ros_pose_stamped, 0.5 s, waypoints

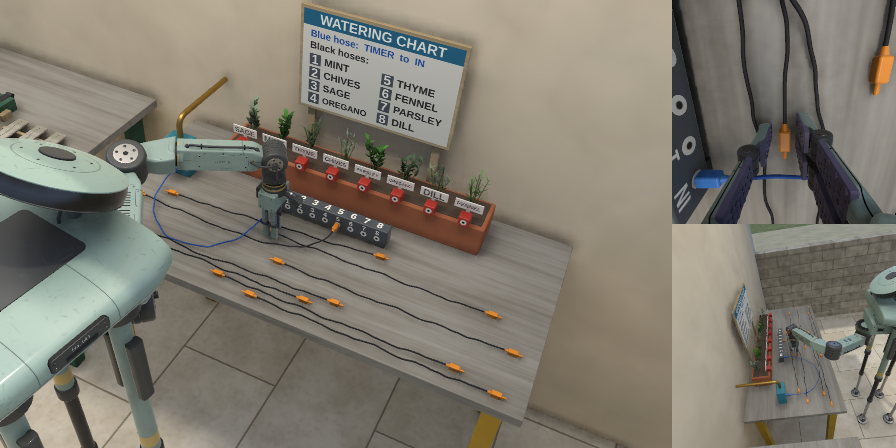R 740 -12 27, 0 0 -100, -99 -13 0, 26. Base. Camera -378 -838 1320, 64 36 -67, 54 -84 6
pose: {position: {x: 0.7401, y: -0.0116, z: 0.0273}, orientation: {x: 0.751, y: -0.660, z: -0.001, w: 0.000}}
gripper: {position: 0.0261}
base: {forward: 0.0000, left: 0.0000, turn_left: 0.000}

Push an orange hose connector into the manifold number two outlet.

pose: {position: {x: 0.7398, y: -0.0119, z: 0.0279}, orientation: {x: 0.751, y: -0.660, z: -0.001, w: 0.000}}
gripper: {position: 0.0001}
